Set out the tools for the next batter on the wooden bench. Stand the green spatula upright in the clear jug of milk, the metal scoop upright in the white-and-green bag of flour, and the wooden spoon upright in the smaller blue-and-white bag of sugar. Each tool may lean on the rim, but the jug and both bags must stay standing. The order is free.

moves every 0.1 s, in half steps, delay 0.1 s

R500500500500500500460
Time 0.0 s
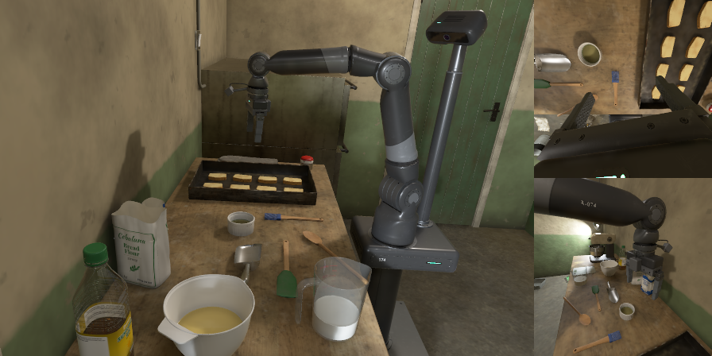C522 R497582556494600503474496597110e601523547

R505508490500502500460
R512518477498504500460
R519530463496512500500
R521534455494522498460
R521538451492530495460
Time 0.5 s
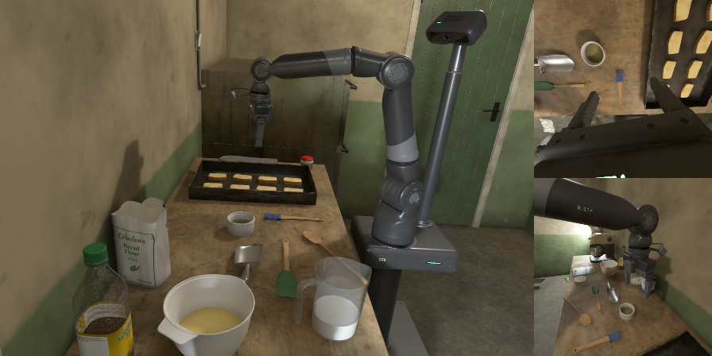C522 R500586551494600501480497598087e603523547

R521538451490536495461
R523540452488538495500
R524540450488538495500
R522540449488538495500
R522538449486538493500
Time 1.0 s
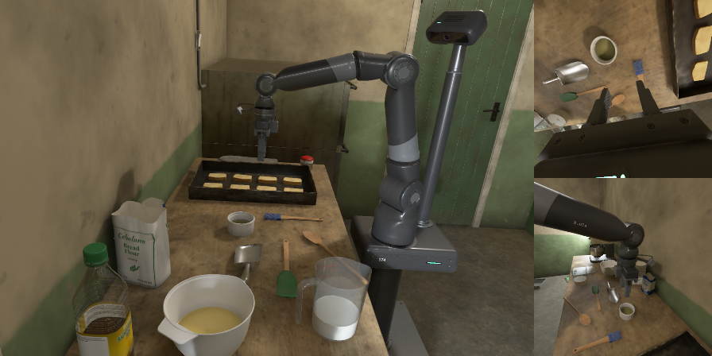C522 R505597538498600494512506599044e605522546

R523538452486538493500
R523540452487538491500
R524540450487538491500
R521540451487538491500
R521538451485536491500
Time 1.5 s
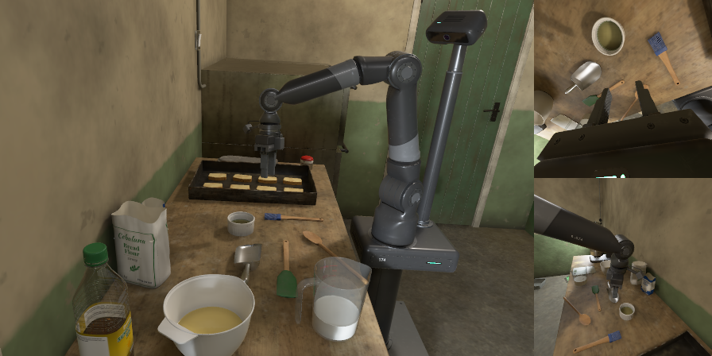C522 R511607526501598482545515588044e606522545

R521538451485536491500
R521538453487536489500
R521536455487538489500
R519538455485536489500
R519538455485536489500
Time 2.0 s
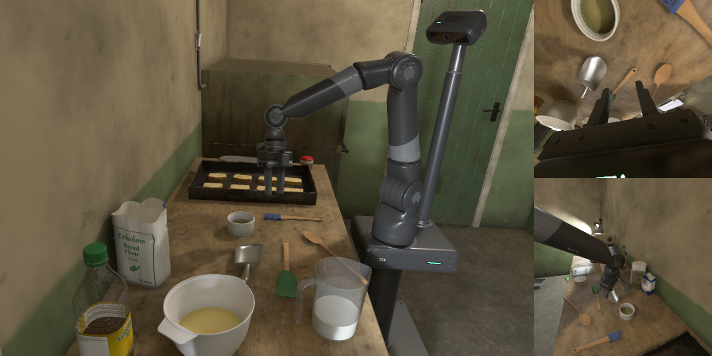C522 R516617514502595470572520566044e607522544

R519538457487536487500
R519534459487536485500
R517534461487536485500
R517536461487536485500
R517536463487536487500
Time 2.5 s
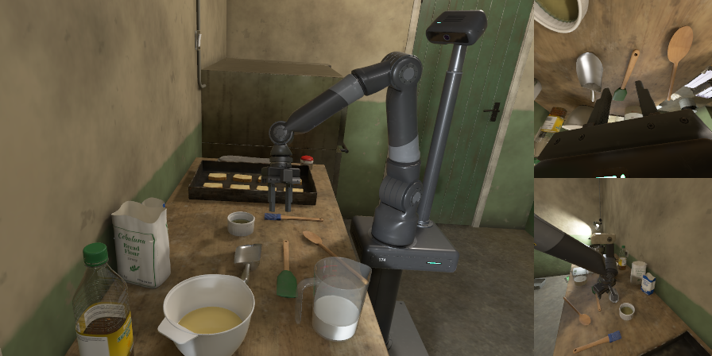C522 R521627502502590457593515535044e605523542

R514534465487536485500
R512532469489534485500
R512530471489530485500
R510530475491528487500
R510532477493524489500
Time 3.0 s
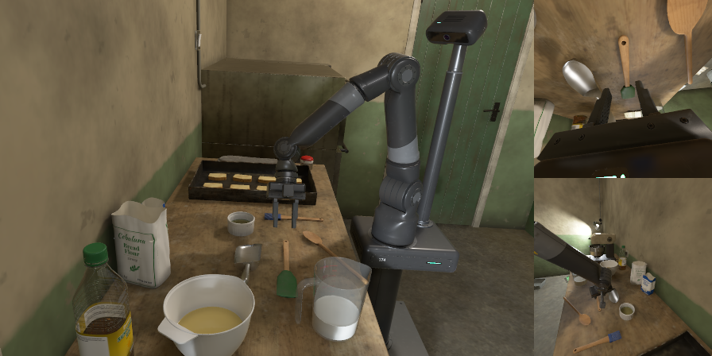C522 R524635495500586448600505508044e603523540

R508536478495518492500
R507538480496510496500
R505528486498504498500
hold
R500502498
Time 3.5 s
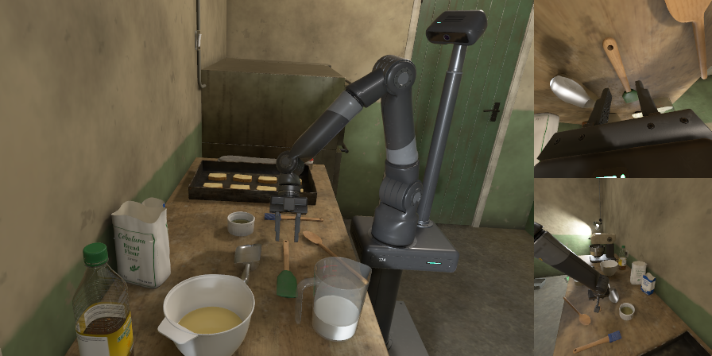C522 R526643490499584445600500497044e599525536

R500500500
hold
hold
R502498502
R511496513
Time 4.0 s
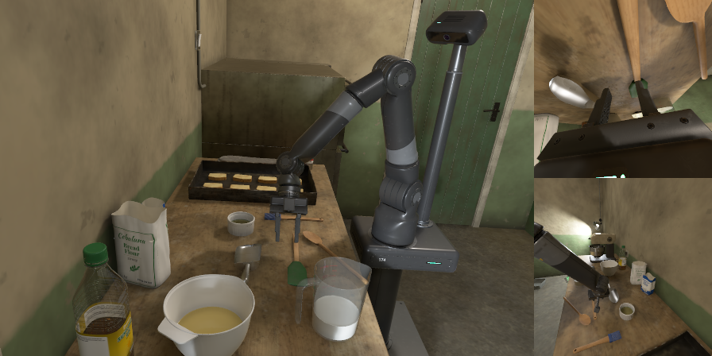C522 R526643490499584445600500497044e599525536

R520494525502502500500
R528496536
R531498538
R530504536502500500500
R524506530502502500500
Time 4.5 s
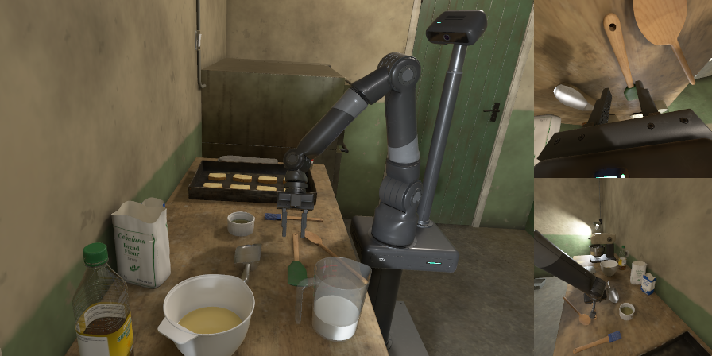C522 R533642498498584446600500496044e605523541

R513506517
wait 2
R500500500
R500502500
R500514498
R500528496
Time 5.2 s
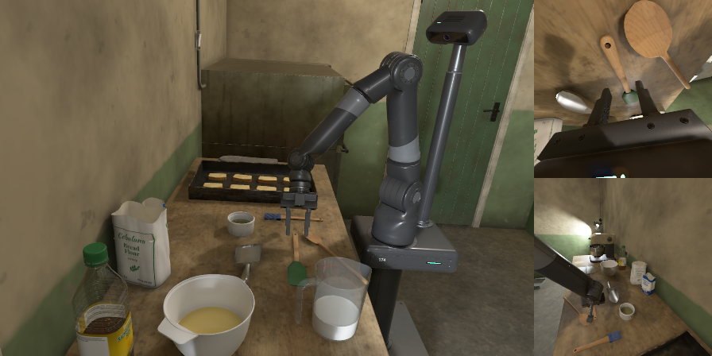C522 R534644500497585447600500495044e605523542

R500536496
R500536496500498500488
R498528496
R498522496
hold
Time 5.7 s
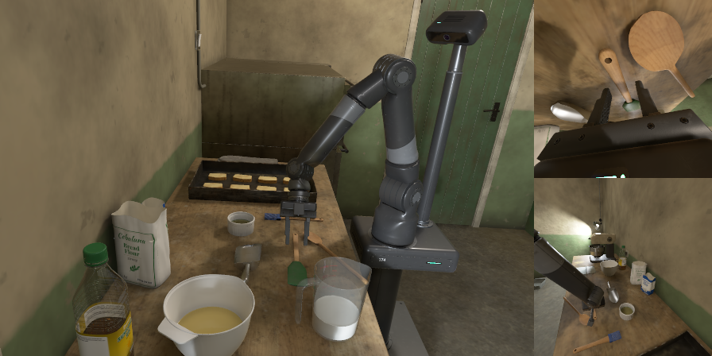C522 R534652499498585447600500496037e599525538

R500504500
R500500500500500500468
hold
hold
hold
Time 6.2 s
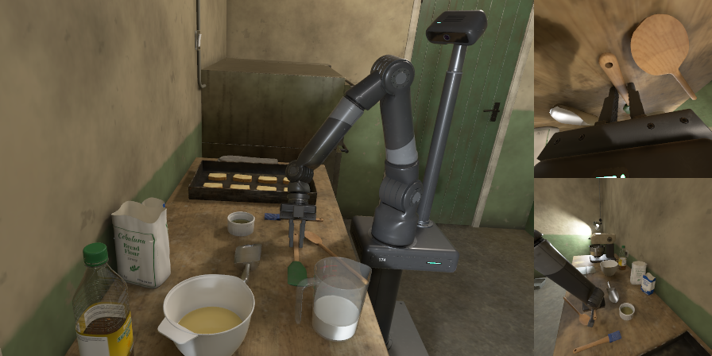C522 R534653499498585447600500496016e598525537

hold
R500500500
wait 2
R500482500
R502458498
R504434496502494506500
R509424493505488512500
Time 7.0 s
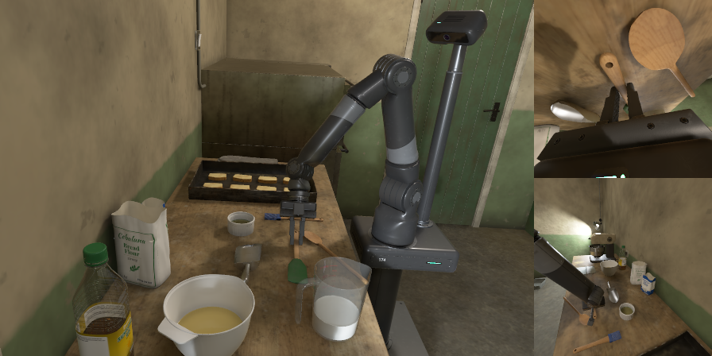C522 R534649499498585447600500496015e601524539

R513422491507480519500
R515428487510474523500
R515434483510470525500
R513436481510470525500
R514436477510472525500
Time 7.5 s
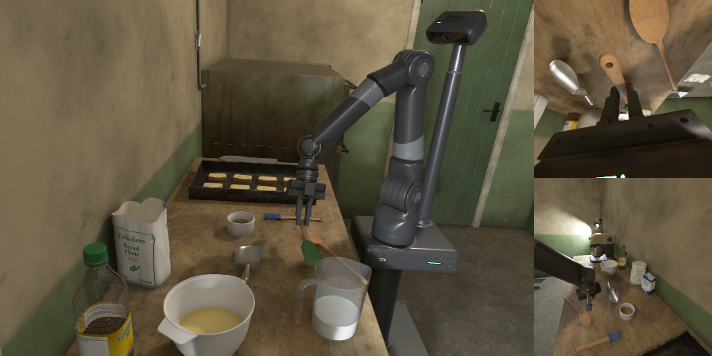C522 R537631496492588453598516515015e619520550

R514436475512472527500
R512434471512470527500
R510434471510470525500
R508432467510472525500
R507432464510472525500
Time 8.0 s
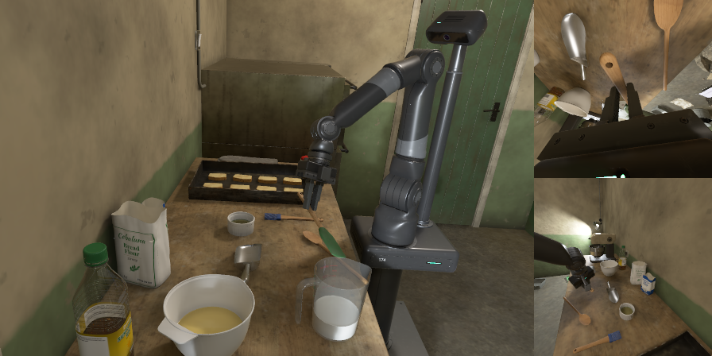C522 R541614490484590459584535541015e630519559

R505432460510470525500
R503434458510470525500
R501434456512470527500
R499436456512472527500
R497436454510472525500
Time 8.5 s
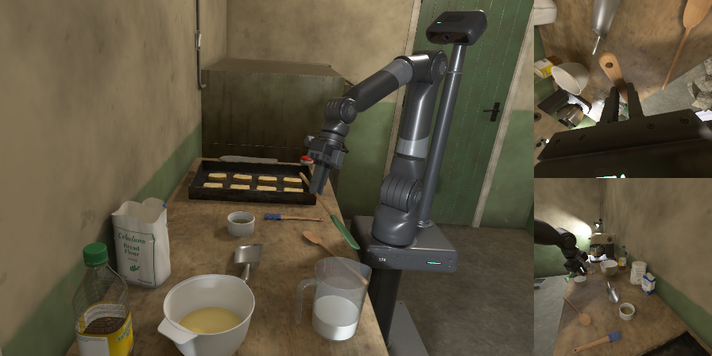C522 R542597480473589462561546565016e634520563

R498438450510472525500
R496442450510470525500
R496444450510470527500
R496448448510470525500
R496450446512472525500
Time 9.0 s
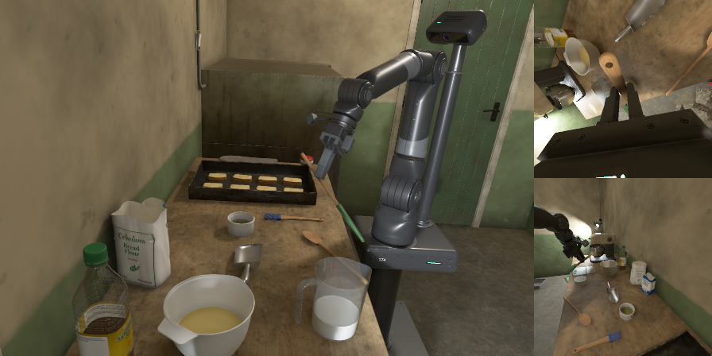C522 R542582468463585463531549581016e633520561

R494454445512472525500
R496456446510470527500
R498462448510470527500
R500466448510470527500
R500470446512470525500
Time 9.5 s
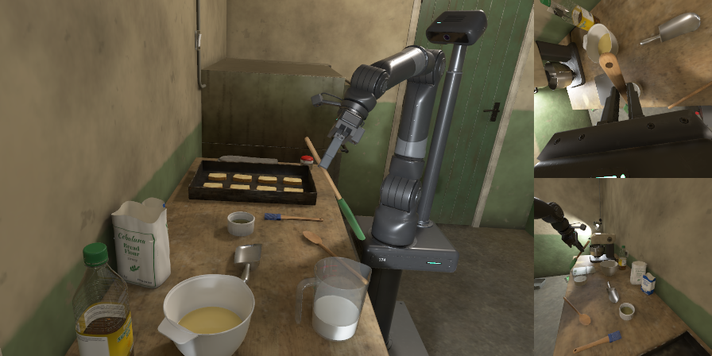C522 R541570454454580460498544590015e630519556

R500476446512470525500
R504480446510472525500
R506484448510472525500
R508488448510470525500
R507492450510470527500
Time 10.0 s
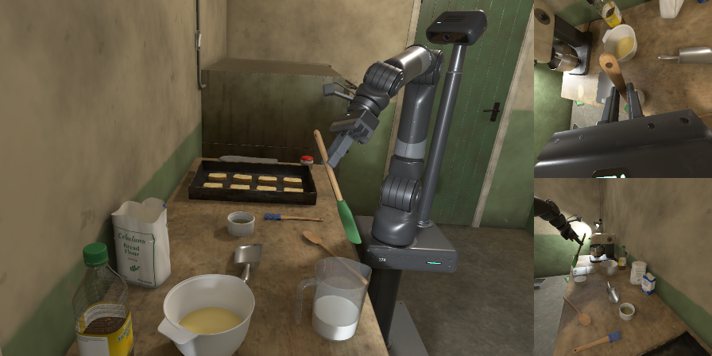C522 R542565440448573456467530589015e627519551

R511496451510470527500
R513498451512472525500
R513500455510474523500
R513502457509476521500
R515506455507478519500
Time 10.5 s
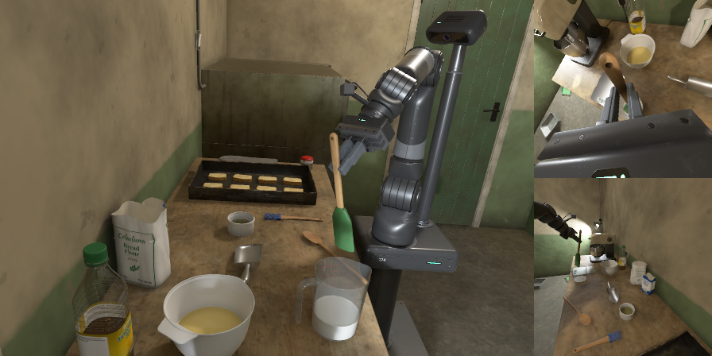C522 R544564428444565449440511580016e625520546

R515506453507482515500
R513506455505488510500
R511504459
R508502474500498502500
R505500490
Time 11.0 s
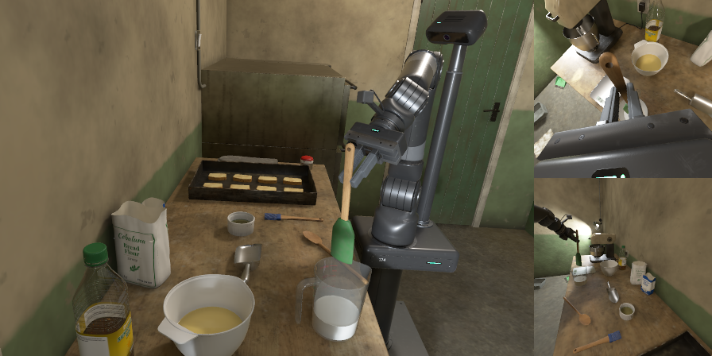C522 R548565417444562445430500571016e622520540

hold
hold
R498516500
R498536500
R496558500502500498500
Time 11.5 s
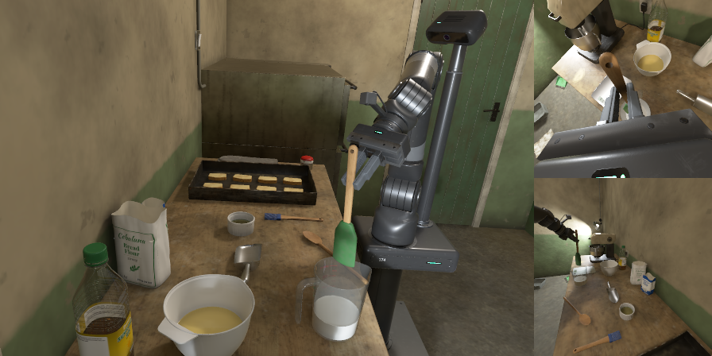C522 R548567415444561445430500571015e621521539

R496568498504500496500
R492584493507500492500
R489592489509500491500
R483590485511500491500
R481582483511500491500e463514455
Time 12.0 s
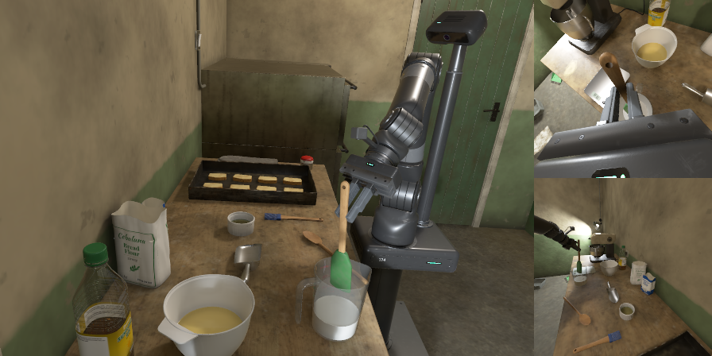C522 R547585414447566447430500571015e618522534

R481570483509500493500
R481560485507500492500
R487550485
R489540489502500496500
R495530492
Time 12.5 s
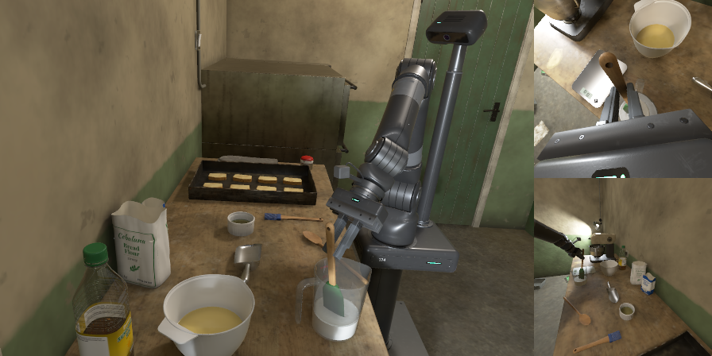C522 R542602410451573452430499571016e611525523

R496520496502500498524
R498512498
hold
R500500500
hold
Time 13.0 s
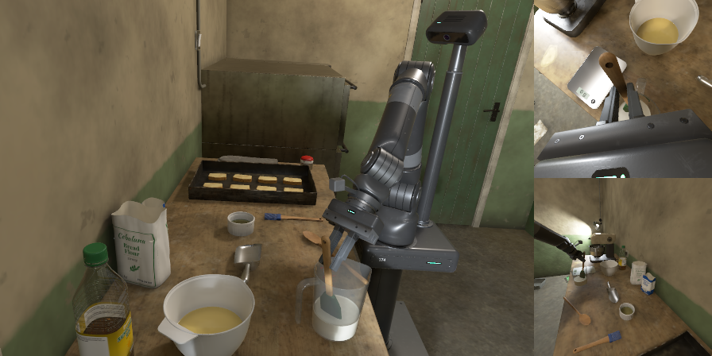C522 R541607408452574453429499571019e609527520

hold
hold
hold
hold
hold
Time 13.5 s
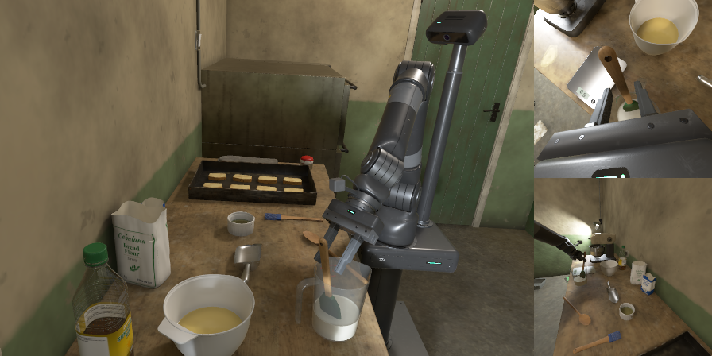C522 R541607408452574453429499571040e609527520

R511486511
R520476523
R521468538506496500500
R509476547514494499500
R488486553524490500500
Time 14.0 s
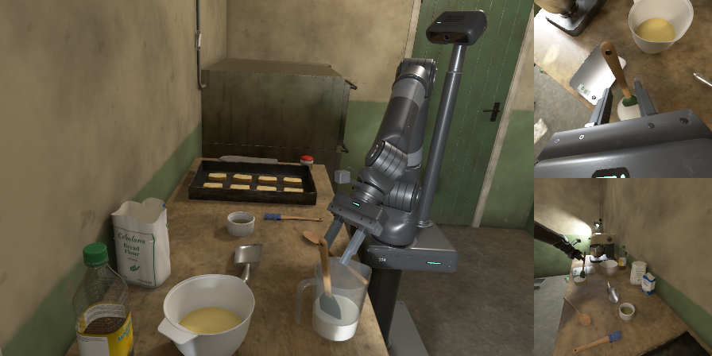C522 R544604413452575453429498570040e612525525

R470502554532486498504
R454514553536484499500
R446520552536484499500
R442524552536484499500
R440530550538484499500
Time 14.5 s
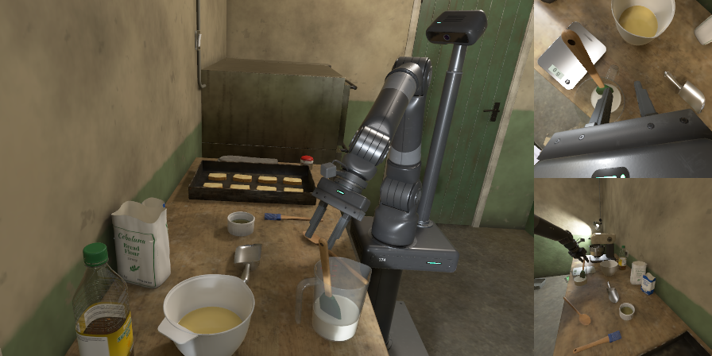C522 R536604426457585469421482559042e609525528

R441536546538484499500
R441542544538484501500
R443546540536484501500
R447552536536486501500
R449556535536486501500
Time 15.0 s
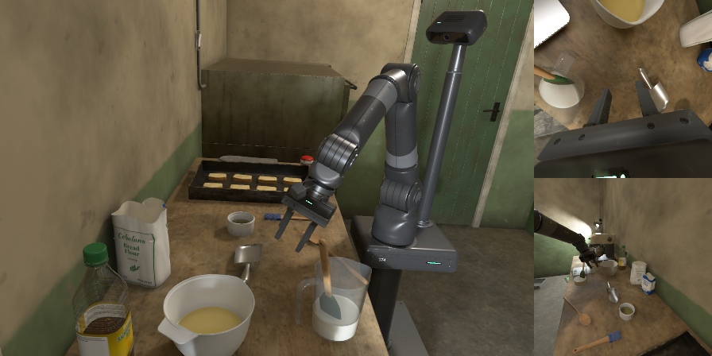C522 R521614438460592492414466538044e598529521

R452558531538486501500
R456556527534486500500e454534463
R462554523532488500500
R466552524526490502500
R469550520520492501500
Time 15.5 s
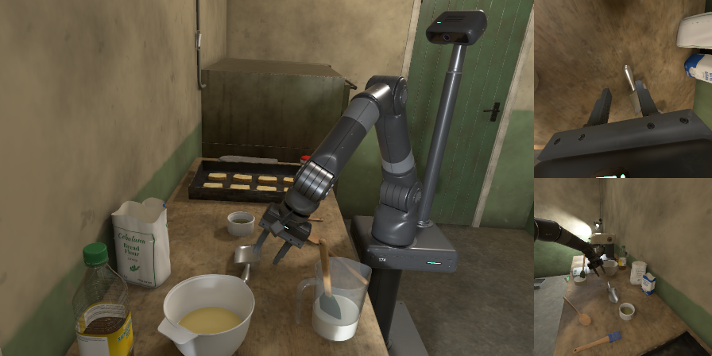C522 R508630446460590518411457513044e586539509

R473542516512496501500
R477536512
R487520507
R494508504
R500500500
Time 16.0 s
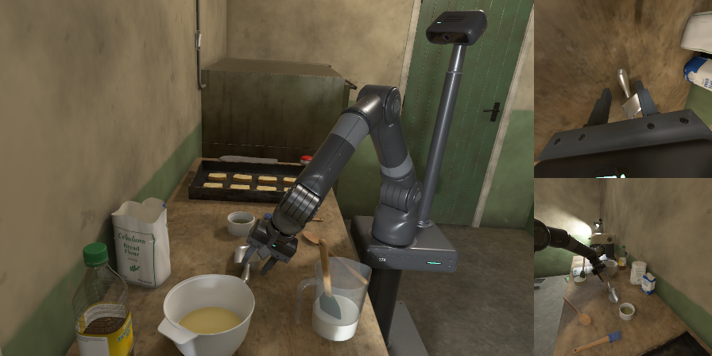C522 R503638449459588523411456508044e583543506

hold
R500502500
R492518501
R482534503
R478544502
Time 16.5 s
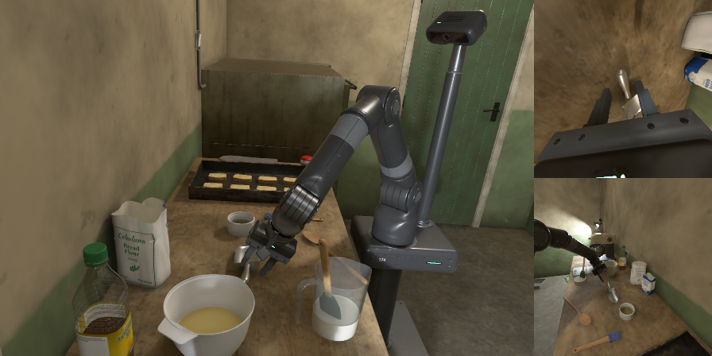C522 R502640449459588523411456508044e582543506

R478542502500500500493
R482536503
R486526503
R494514502
hold
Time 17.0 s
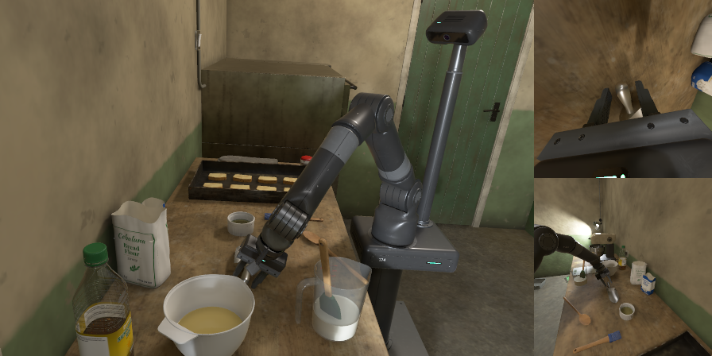C522 R497649449459588524411456508040e577548503

hold
R500500500500500500463
hold
R498500500
hold
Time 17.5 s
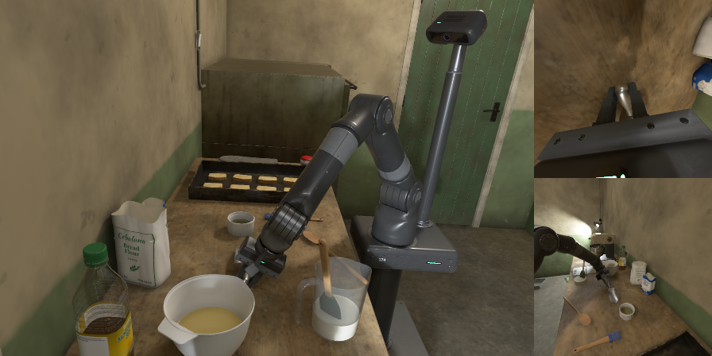C522 R497650450459588523411456508021e577548503

hold
hold
R500480500
R500460500
R496436500496500502500
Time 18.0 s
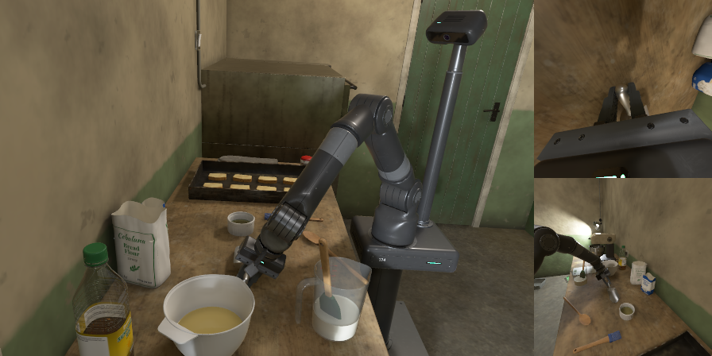C522 R497649449459588523411456508020e577548503

R492424501492502501500
R484410501482504503500
R476402498472504504500
R468398500466504506500e514462563
R464398499463504507500
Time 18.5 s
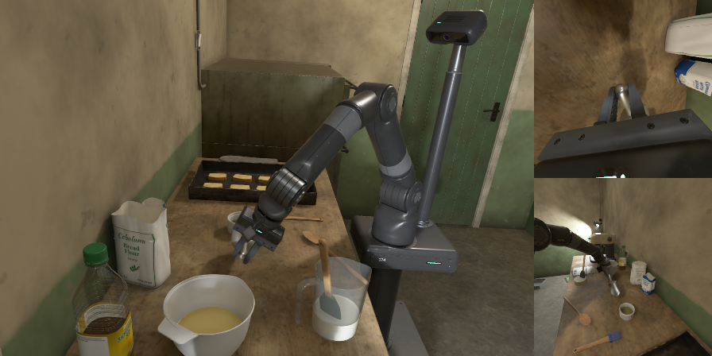C522 R494629449457589513412456515020e582540512

R460396501463506507500
R458392499464506505500
R456392501464504505500
R454394501463504507500
R454392501465506508500
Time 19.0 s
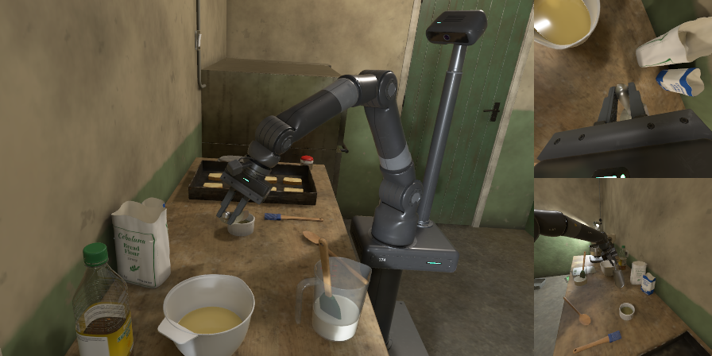C522 R484603449453587486415459533020e584534525

R452394503466506506500
R450394502463504507500
R448396502463504507500
R448400502463506507500
R446406504461506507500
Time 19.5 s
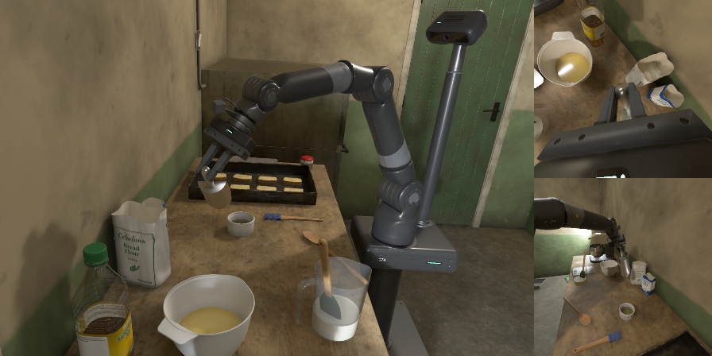C522 R471576450447576462419468549020e583532532

R443416506461506509500
R441426506461506509500
R444442504463506507500
R441454506463506507500e464516530
R441466506461504507500e460518533
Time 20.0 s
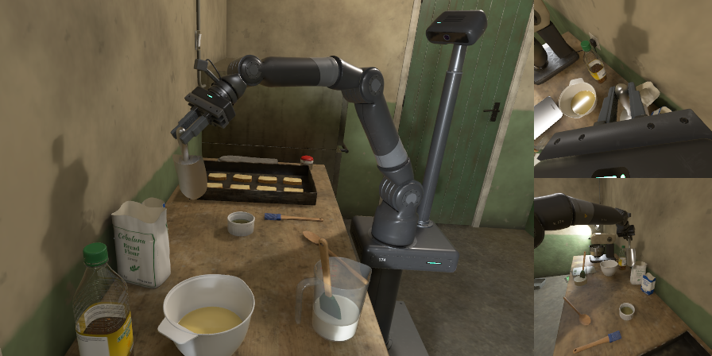C522 R457555451440556443424481562020e577534538

R441478510461504509500e459520535
R447490506465504508500e462522531
R449498508470506506500e458526531
R447502508474504506500e454532529
R447506510480504505500
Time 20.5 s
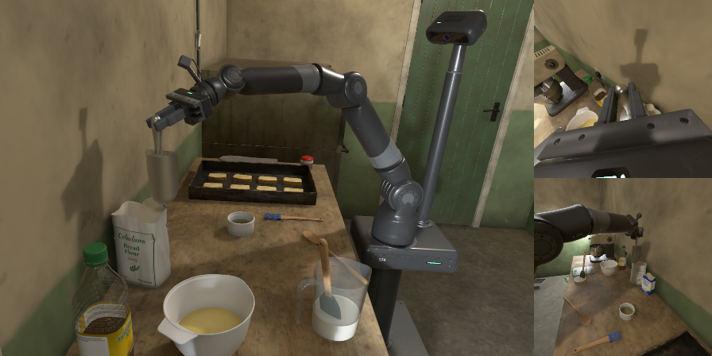C522 R443551453435532431427497568020e567540545

R451508509486502503500
R461506509
R475502506
hold
hold
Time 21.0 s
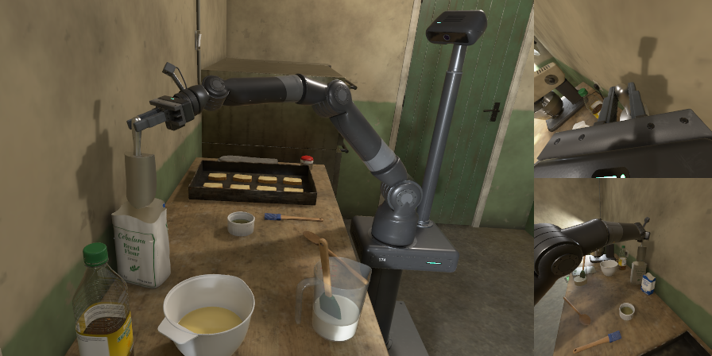C522 R432552455433523429428503569020e557547548

hold
R500520500
R500542500500500502500
R500568500
R502582500
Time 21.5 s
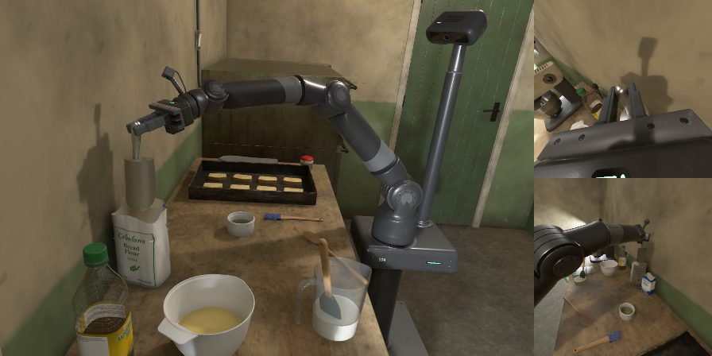C522 R432558455433523430428502570020e556549551

R502598498
R502608498502500500500
R506608502504498502500
R510602505
R509590509502500500500
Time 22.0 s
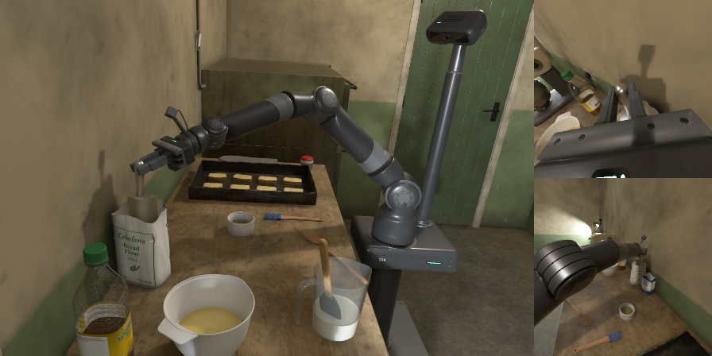C522 R432583455433523430428500569020e547558562

R512580505502500500500
R510564505
R506554502
R504538500
R502528500502500502513
